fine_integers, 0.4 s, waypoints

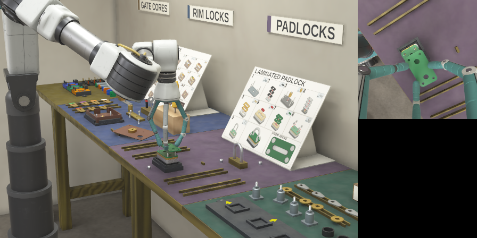R 418 -177 79, 0 1 -100, 60 -80 0, 42, tips 0 -27 198, 26 16 199, -23 11 198. Base. Camera -129 -1791 628, 33 91 -26, 94 -34 -1
41764,-17742,7911,-29770,-9871,-39,4225,0,-2662,19828,2643,1561,19947,-2296,1052,19803,0,0,0

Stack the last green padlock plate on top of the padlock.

41036,-16567,7493,-29807,-9975,-890,2730,0,-2473,19857,1931,1118,19769,-1977,1101,19751,-3,-4,0
